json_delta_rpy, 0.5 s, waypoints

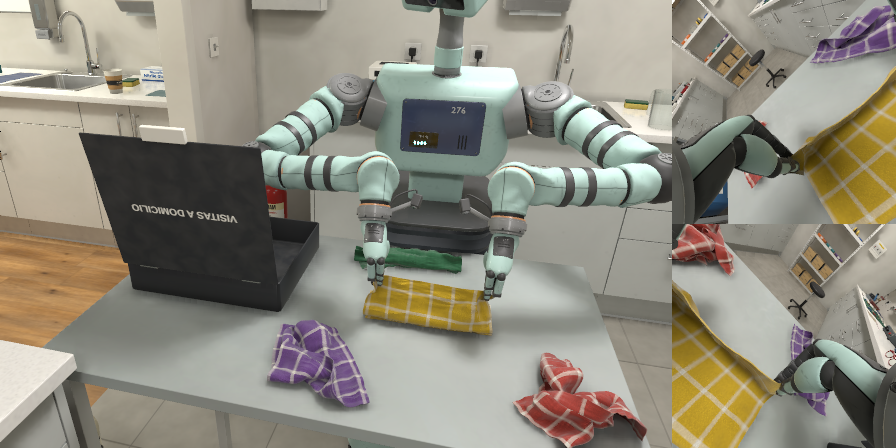R 482 -91 85, -11 5 -99, 99 0 -11, 0, tips 4 38 104, 15 38 104, 5 39 53. L 484 110 84, -11 -5 -99, -99 1 11, 0, tips 13 -32 106, 14 -40 105, 5 -37 55. Base. Camera 1310 -8 598, -89 -18 -43, -20 98 1

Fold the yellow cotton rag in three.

{"right": {"position": {"x": -26.4, "y": -0.4, "z": -17.6}, "rotation": {"roll": 0.2, "pitch": -14.5, "yaw": 0.0}, "thumb": {"thumb_x": 9.9, "thumb_y": 14.7, "thumb_z": -4.0}, "index": {"index_x": 1.4, "index_y": -9.3, "index_z": -4.3}, "middle": {"middle_x": 0.3, "middle_y": -1.3, "middle_z": 0.7}}, "left": {"position": {"x": -26.0, "y": 0.8, "z": -18.3}, "rotation": {"roll": -0.1, "pitch": -14.6, "yaw": 0.0}, "thumb": {"thumb_x": 0.4, "thumb_y": -12.1, "thumb_z": -3.9}, "index": {"index_x": 1.3, "index_y": 7.6, "index_z": -3.2}, "middle": {"middle_x": 0.0, "middle_y": 0.5, "middle_z": 0.3}}, "base": {"forward": -0.4, "left": 0.0, "turn_left": 0.0}}
